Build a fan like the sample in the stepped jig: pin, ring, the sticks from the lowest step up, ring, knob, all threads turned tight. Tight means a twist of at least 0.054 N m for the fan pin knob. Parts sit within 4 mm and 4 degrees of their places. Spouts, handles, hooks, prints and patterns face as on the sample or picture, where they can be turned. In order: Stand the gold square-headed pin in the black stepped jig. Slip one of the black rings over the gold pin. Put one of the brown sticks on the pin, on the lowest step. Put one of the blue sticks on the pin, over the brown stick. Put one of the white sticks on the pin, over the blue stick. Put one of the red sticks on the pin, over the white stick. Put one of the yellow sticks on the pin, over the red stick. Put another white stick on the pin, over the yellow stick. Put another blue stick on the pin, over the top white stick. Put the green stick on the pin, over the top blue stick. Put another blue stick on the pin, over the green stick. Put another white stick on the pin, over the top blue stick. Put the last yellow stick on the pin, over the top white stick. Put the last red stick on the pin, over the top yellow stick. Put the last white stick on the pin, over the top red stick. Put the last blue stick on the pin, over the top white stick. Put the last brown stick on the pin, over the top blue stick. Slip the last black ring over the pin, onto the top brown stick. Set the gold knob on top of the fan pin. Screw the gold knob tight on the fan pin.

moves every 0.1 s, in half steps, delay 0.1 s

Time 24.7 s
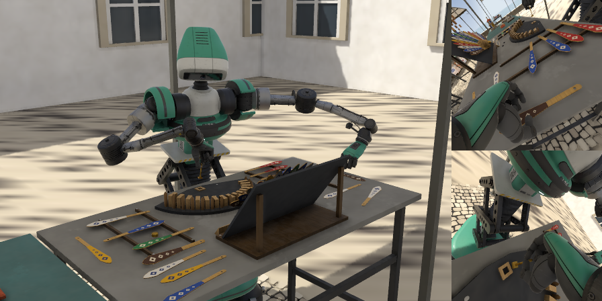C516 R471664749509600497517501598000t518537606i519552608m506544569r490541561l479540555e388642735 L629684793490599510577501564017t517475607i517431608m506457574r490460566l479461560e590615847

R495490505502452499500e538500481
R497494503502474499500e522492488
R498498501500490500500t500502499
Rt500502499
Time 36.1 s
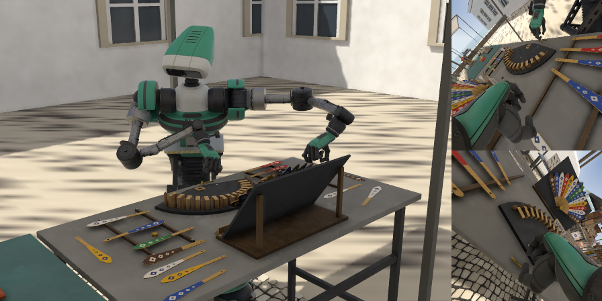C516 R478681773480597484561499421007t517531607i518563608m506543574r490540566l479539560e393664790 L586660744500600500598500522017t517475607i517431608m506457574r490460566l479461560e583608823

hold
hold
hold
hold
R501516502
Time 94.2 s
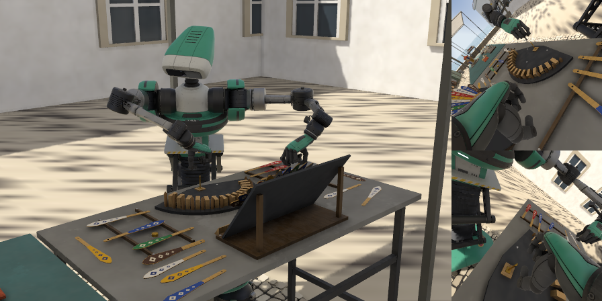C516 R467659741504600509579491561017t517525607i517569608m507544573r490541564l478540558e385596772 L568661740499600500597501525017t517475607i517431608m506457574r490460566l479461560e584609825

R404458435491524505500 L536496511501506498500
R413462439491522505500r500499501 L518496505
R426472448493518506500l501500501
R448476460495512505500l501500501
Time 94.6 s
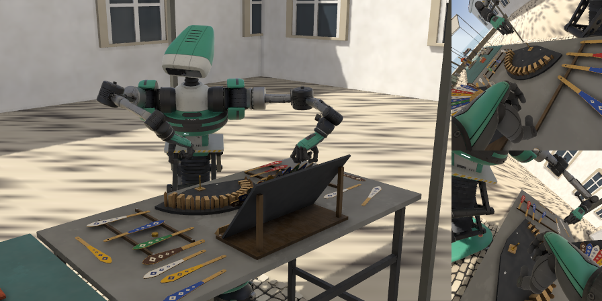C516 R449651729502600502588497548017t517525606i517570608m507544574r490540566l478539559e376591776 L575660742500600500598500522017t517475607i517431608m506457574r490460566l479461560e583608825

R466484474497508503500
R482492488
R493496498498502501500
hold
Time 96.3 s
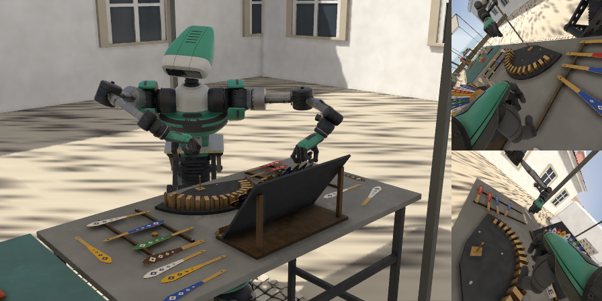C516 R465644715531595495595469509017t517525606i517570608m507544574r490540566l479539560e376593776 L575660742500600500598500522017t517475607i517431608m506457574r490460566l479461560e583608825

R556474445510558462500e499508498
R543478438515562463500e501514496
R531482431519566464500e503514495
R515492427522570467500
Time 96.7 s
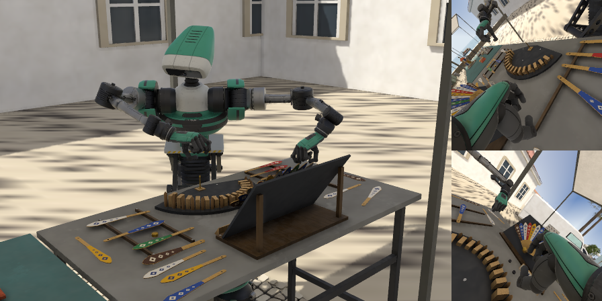C516 R476638703551585486579447469017t517525606i517570608m507544574r490540566l479539560e377594775 L575660742500600500598500522017t517475607i517431608m506457574r490460566l479461560e583608824

R497504428525574470500
R481516431528576474500
R465532439533578477500e503516495
R451548451535580482500e505516495
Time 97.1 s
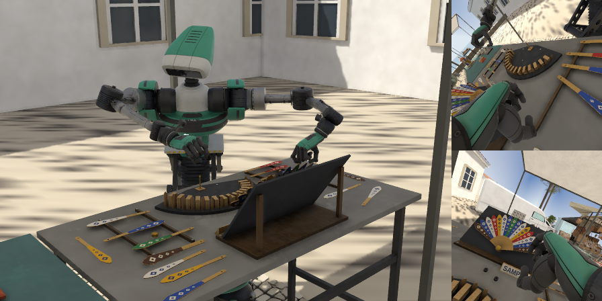C516 R475639688557577473540444427017t517525606i517570608m507544574r490540566l479539560e378597774 L575660742500600500598500522017t517475607i517431608m506457574r490460566l479461560e583608824

R437564465539578490500e503516495
R429572482538576496500
R426576495538574502500
R433556497533566514500e525506491
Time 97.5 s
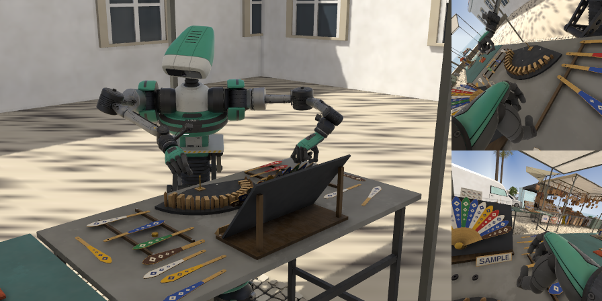C516 R461653681547581465489466407017t517525606i517570608m507544574r490540566l479539560e378600773 L575660742500600500598500522017t517475607i517431608m506457574r490460566l479461560e583608825

R441530495533556528500e541498489
R449508502534548532500e547492489
R448498514535548528500
R438490525532550518500
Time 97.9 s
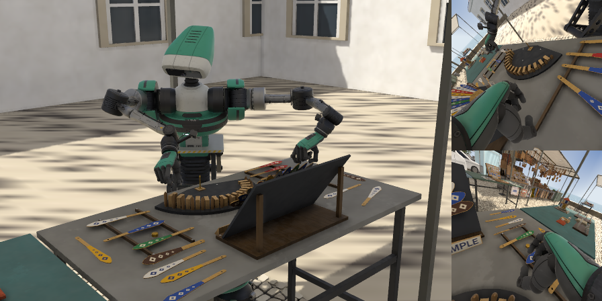C516 R448659682520594472457483411017t517525606i517570608m507544574r490540566l479539560e386599771 L575660742500600500598500522017t517475607i517431608m506457574r490460566l479461560e583608824

R436486532530550512500
R439484535525548510500
R450484536523542508500e513484501
R460482536521536507500e511484501
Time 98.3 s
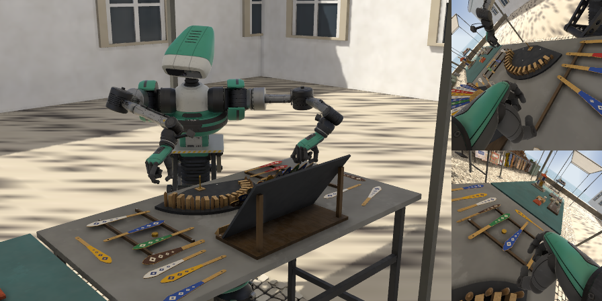C516 R435657689506599487430495429017t517525606i517570608m507544574r490540566l479539560e388596771 L575660742500600500598500522017t517475607i517431608m506457574r490460566l479461560e583608824

R470484533518528505500e508490500
R476486527514522507500e505492503
R483490521510516506500e508494500
R489492513507510502500
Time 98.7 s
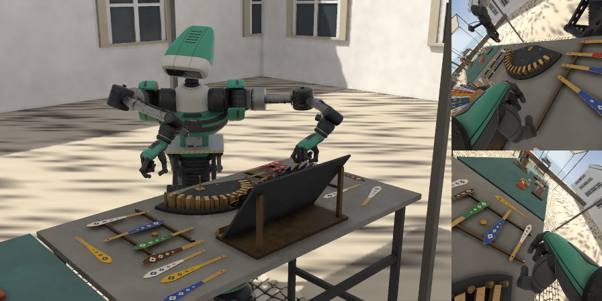C516 R430654696501600498418499443017t517525606i517570608m507544574r490540566l479539560e390594771 L575660742500600500598500522017t517475607i517431608m506457574r490460566l479461560e583608825

hold
hold
hold
R510514499
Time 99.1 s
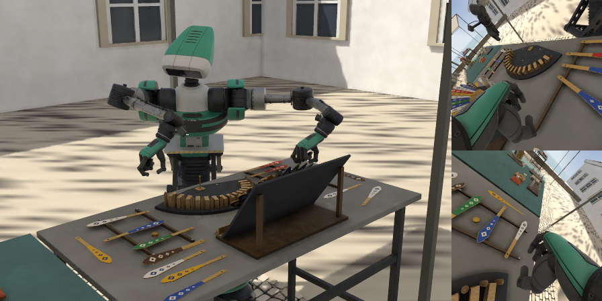C516 R429654697500600500416500445017t517525606i517570608m507544574r490540566l479539560e390594771 L575660742500600500598500522017t517475607i517431608m506457574r490460566l479461560e583608824

R518528499501500502500
R523532500
R518524499
R510514499
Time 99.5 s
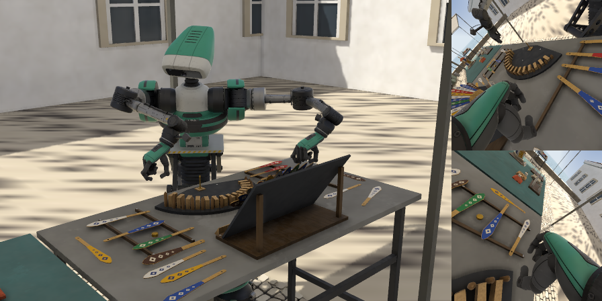C516 R433659697499600501416500445017t517525606i517570608m507544574r490540566l479539560e394597770 L575660742500600500598500522017t517475607i517431608m506457574r490460566l479461560e583608824

hold
hold
hold
hold
B501501504
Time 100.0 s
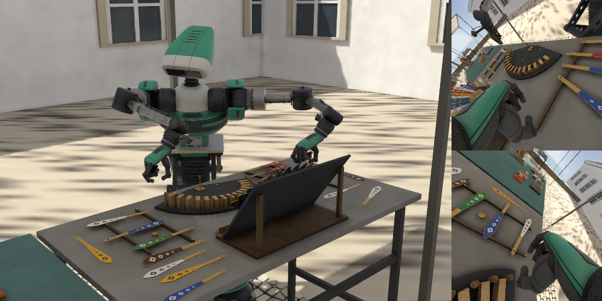C516 R433660697500600500416500445017t517525606i517570608m507544574r490540566l479539560e394598770 L575660742500600500598500522017t517475607i517431608m506457574r490460566l479461560e583608825

B504502514
B508505530
B512507545
B516510558
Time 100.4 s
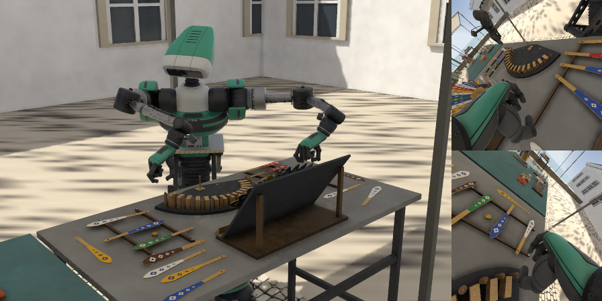C516 R443660694500600500420500441017t517525606i517570608m507544574r490540566l479539560e402598763 L582659747501600500596499528017t517475607i517431608m506457574r490460566l479461560e587608831

B519512568
B520513574
B520513576
B519512573
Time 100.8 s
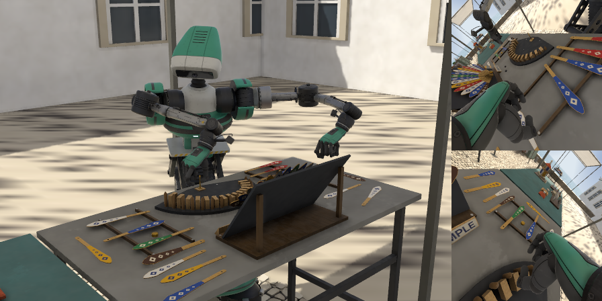C516 R481660686499600500433500426017t517525606i517570608m507544574r490540566l479539560e428598746 L607660765500600500589500546017t517475607i517431608m506457574r490460566l479461560e595608850

B517511567
B515510558
B512508546
B508505530
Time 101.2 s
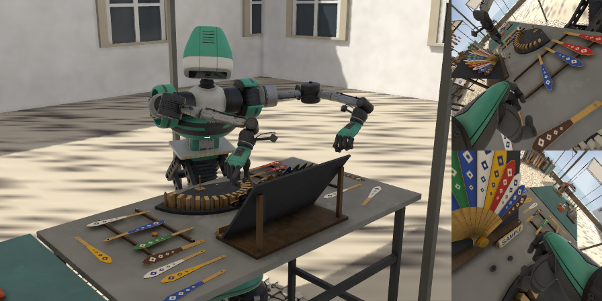C516 R516660687499600500447500415017t517525606i517570608m507544574r490540566l479539560e452598736 L626660788500600500579500561017t517475607i517431608m506457574r490460566l479461560e599608868

B504502514
hold
hold
R498500501
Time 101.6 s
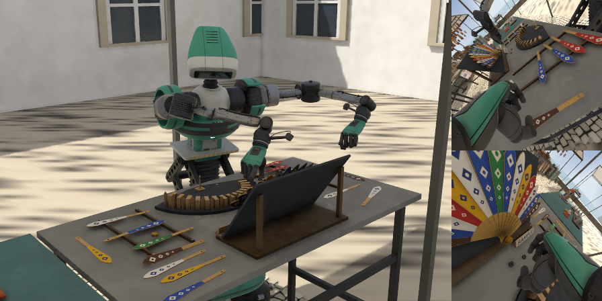C516 R523660688499600500451500413017t517525606i517570608m507544574r490540566l479539560e455598735 L629660793500600500577500564017t517475607i517431608m506457574r490460566l479461560e599608870

hold
hold
hold
hold
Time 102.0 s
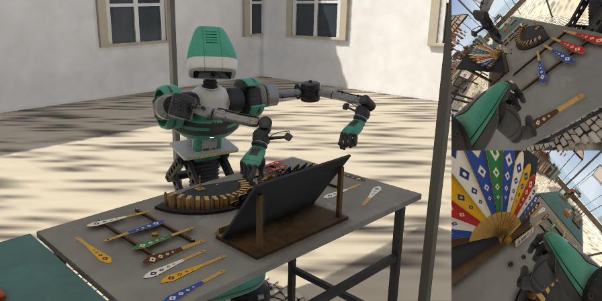C516 R523660688499600500451500413017t517525606i517570608m507544574r490540566l479539560e455598735 L629660793500600500577500564017t517475607i517431608m506457574r490460566l479461560e599608870

R496526501498500494500 L498516501502500501500
R496556501495500491500 L500536500505500505500
R494586502492500488500 L499564498508500508500
R494592502492500486500e480536489 L501580496509500510500
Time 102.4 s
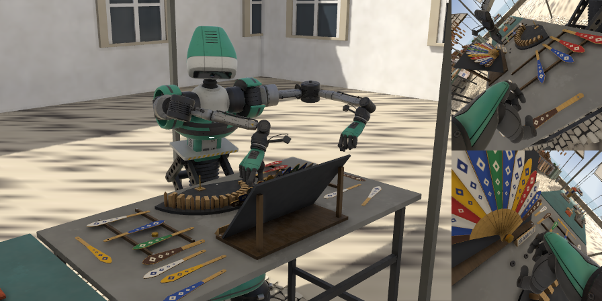C516 R523667688503600498451500413017t517525606i517570608m507544574r490540566l479539560e453602734 L629665793498600503577500564017t517475607i517431608m506457574r490460566l479461560e599609867

R492580502494500485500e483530490 L499582496509500510500
R494552502495500489500e490520494 L499568498506500509500
R498524501 L500548500505500505500
R499508502 L500532500
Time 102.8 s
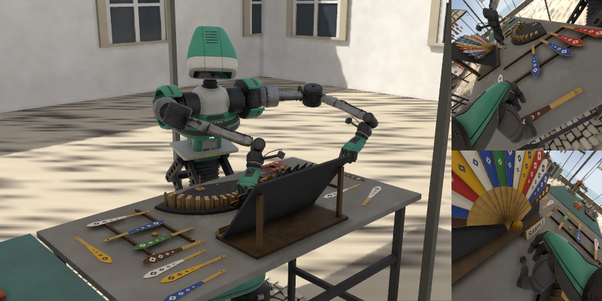C516 R522682688512599493451500413017t517525606i517570608m507544574r490540566l479539560e450607732 L629680792491599509577501564017t517475607i517431608m506457574r490460566l479461560e600612860

L498516501
L500506500500500500500
hold
L500498500
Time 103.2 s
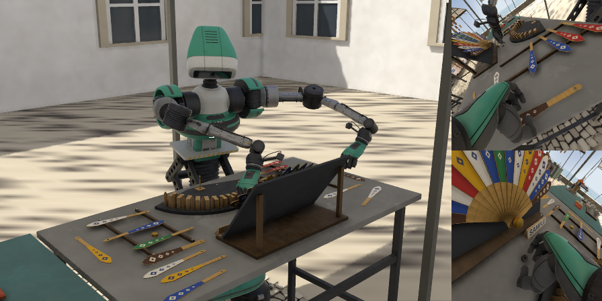C516 R522682688512599493451500413017t517525606i517570608m507544574r490540566l479539560e450607732 L629684792490599510577501564017t517475607i517431608m506457574r490460566l479461560e600613858

hold
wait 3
R494510491
R487524483
R487532483
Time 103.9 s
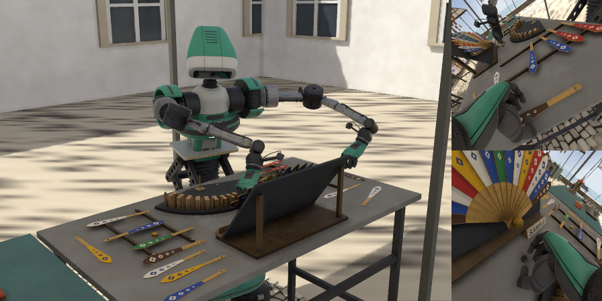C516 R521683687512599493451500413017t517525606i517570608m507544574r490540566l479539560e450608732 L629683792490599510577501564017t517475607i517431608m506457574r490460566l479461560e600613859

R493530489
R495524495
R496518499
hold
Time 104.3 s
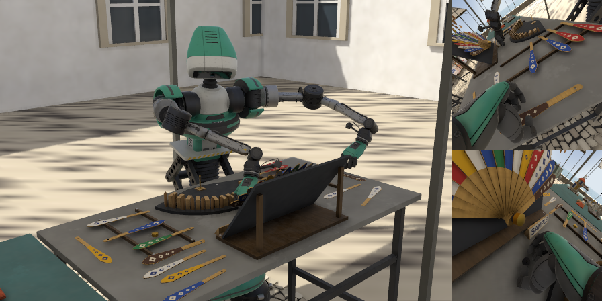C516 R520689685512599493451500413017t517525606i517570608m507544574r490540566l479539560e450611732 L629683792490599510577501564017t517475607i517431608m506457574r490460566l479461560e600613859

hold
R500502500
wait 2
Rt500505500i500495500
R500504500
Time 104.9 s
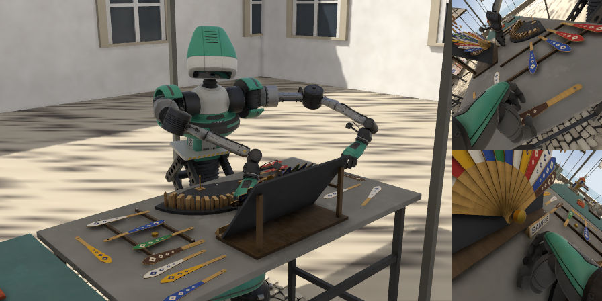C516 R520690685512599493451500413016t517525606i517569608m507544574r490540566l479539560e450611732 L629683793490599510577501564017t517475607i517431608m506457574r490460566l479461560e600613859

hold
Ri500495500
hold
Rt500502500i500495500
